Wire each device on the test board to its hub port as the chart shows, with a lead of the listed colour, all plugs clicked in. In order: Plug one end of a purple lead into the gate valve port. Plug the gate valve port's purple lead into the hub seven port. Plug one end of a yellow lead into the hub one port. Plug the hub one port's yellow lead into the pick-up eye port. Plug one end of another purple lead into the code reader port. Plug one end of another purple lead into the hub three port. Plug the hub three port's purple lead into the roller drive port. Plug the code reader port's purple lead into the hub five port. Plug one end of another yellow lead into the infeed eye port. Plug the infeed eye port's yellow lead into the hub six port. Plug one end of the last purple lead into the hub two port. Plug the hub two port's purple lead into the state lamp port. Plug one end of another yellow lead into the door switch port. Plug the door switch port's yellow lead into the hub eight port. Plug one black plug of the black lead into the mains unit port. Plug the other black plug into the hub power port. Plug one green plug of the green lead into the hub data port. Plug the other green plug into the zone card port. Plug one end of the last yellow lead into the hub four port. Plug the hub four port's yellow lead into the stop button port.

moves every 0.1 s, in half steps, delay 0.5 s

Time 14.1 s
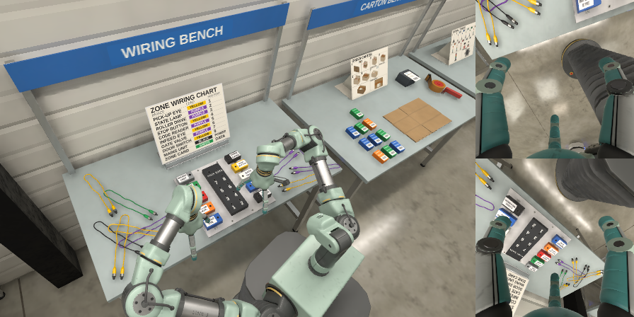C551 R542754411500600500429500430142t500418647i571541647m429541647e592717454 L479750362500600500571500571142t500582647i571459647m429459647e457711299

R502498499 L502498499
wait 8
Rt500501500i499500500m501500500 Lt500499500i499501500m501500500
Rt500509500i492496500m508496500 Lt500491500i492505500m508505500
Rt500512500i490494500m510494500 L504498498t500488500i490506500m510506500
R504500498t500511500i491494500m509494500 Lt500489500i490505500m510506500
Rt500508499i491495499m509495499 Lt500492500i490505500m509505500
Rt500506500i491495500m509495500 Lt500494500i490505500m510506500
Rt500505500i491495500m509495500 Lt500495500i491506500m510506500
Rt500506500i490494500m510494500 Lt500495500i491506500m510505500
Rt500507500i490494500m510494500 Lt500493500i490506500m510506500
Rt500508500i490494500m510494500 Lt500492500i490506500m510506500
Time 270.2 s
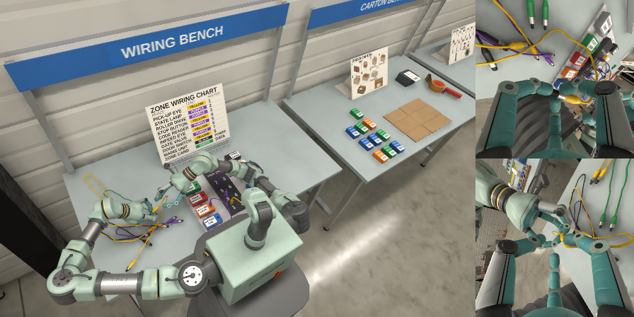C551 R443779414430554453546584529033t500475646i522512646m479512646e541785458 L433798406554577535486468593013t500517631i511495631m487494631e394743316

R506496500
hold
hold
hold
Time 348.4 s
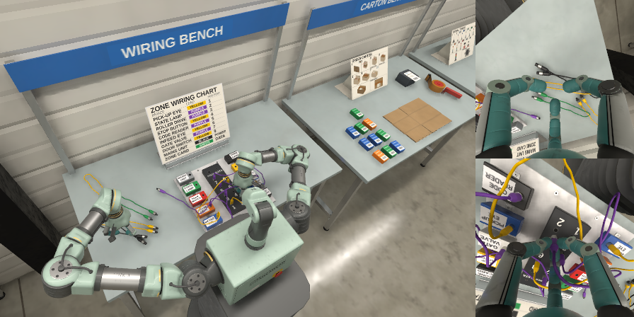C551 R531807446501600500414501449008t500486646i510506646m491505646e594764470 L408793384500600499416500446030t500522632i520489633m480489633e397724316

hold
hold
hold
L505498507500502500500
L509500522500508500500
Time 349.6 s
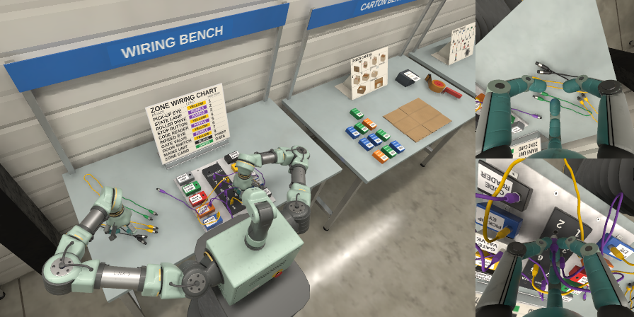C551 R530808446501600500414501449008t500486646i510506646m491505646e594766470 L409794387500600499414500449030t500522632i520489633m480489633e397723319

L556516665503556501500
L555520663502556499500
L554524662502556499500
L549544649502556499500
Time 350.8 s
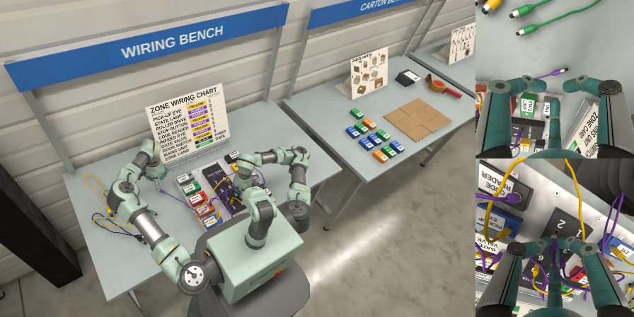C551 R531809446501600500414501449008t500486646i510506646m491505646e594765470 L430807456500600499405500530030t500522632i520489633m480489633e422731388

hold
hold
hold
hold
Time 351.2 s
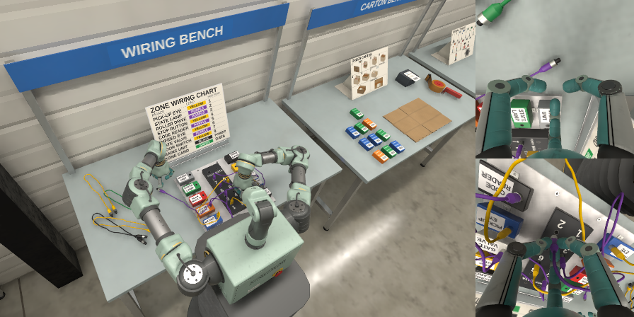C551 R531809446501600500414500449008t500486646i510506646m491505646e594765470 L432818464500600499411500545030t500522632i520489633m480489633e429741396

L497498493
hold
hold
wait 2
R499498498 L498500494
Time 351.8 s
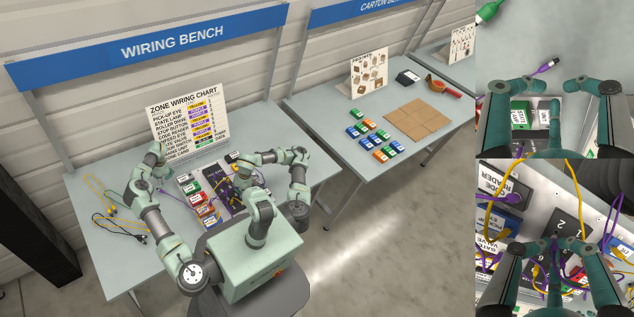C551 R531809446501600500414500449008t500486646i510506646m491505646e594765470 L432819465500600500411500546030t500522632i520489633m480489633e429741396

R499500498 L492504490500498500500
R497506497 L482518484
R496512495497500499500 L473534477500496500500
R493518494 L470550474500494500500
R493520494495500498500 L471558477500494500500
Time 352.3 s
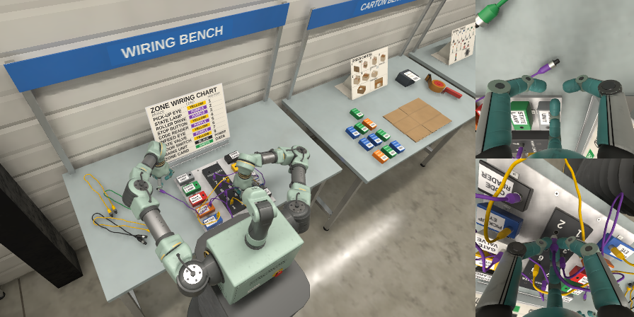C551 R531809446501600500414500449008t500486646i510506646m491505646e594765470 L432819464500600500411500546030t500522632i520489633m480489633e429741396

R494522496 L480556484500494500500
R497522497 L489550489
R498522496 L498540494
R500520496 L500530496t500496501i496502500m504502500
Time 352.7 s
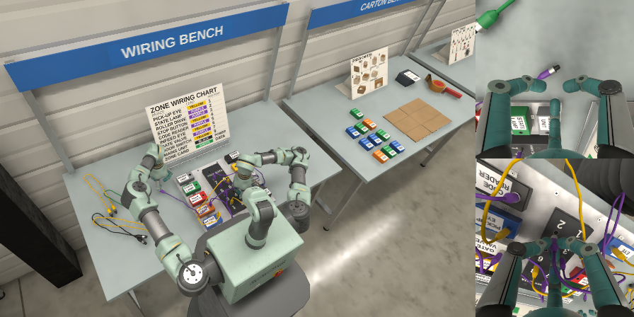C551 R530810446501600499414500449008t500486646i510506646m491505646e594766470 L429822462500600500410500544030t500522632i520489633m480489633e427742394

R500520496 L501518497t500495501
R501522497 Li495503500m505502500
R499524498 Lt500499500i498501500m502501500
R499524498 Lt500498498i496502498m504502498
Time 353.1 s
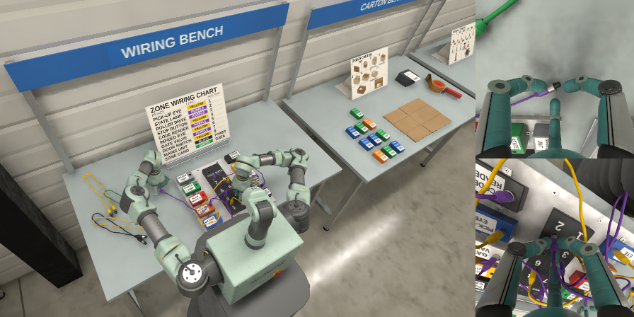C551 R530814446502600497414500449008t500486646i510506646m491505646e593769469 L426832460500600499409500542030t500522632i520489633m480489633e426749393

Lt500498500i498501500m502501500
R501516497 Lt500497498i495503497m505503497
R501514497 L501494497t500494496i490506494m509505494
L501488497t500492494i487507491m512507491
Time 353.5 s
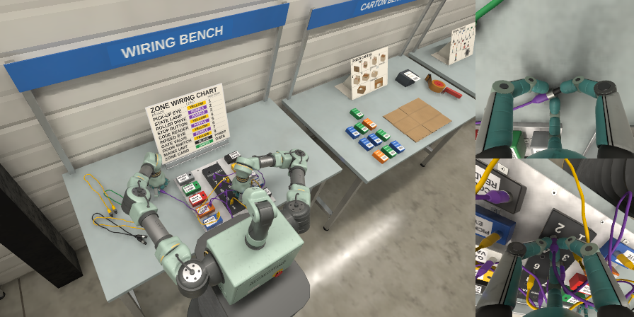C551 R530816445501600497414500449008t500486646i510506646m491505646e594770469 L426834460500600500409500542020t500518633i516491633m484491633e426751394

L501472497t500494496i489506493m511506493
L499458498t500494497i489505492m512505492
L499450498t500494497i488506491m513505491
L499454498
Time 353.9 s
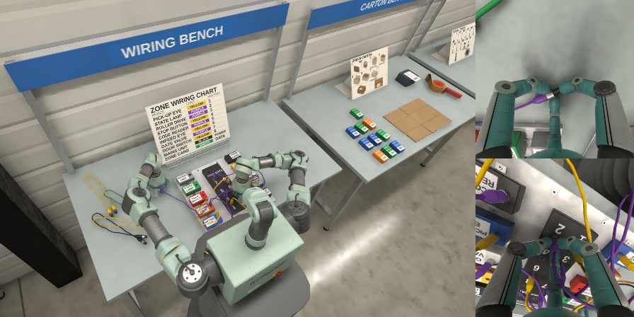C551 R529817446501600498414500449007t500486646i510506645m492505646e594771469 L426834460500600500409500542016t500516632i514492632m486492632e426751394

L501466497
L501480497
hold
hold
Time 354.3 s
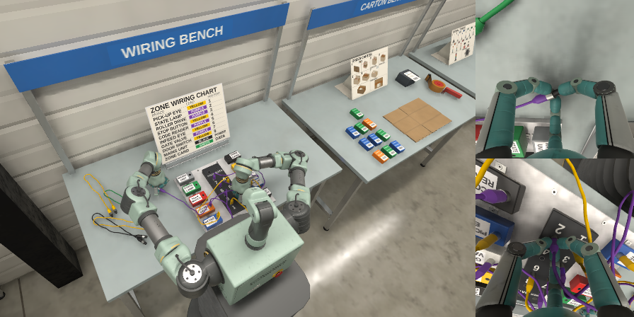C551 R529817446501600498414500449007t500486646i510506645m492505646e594771469 L426830460500600500409500542014t500515630i513493632m486493631e426748393

hold
hold
hold
hold
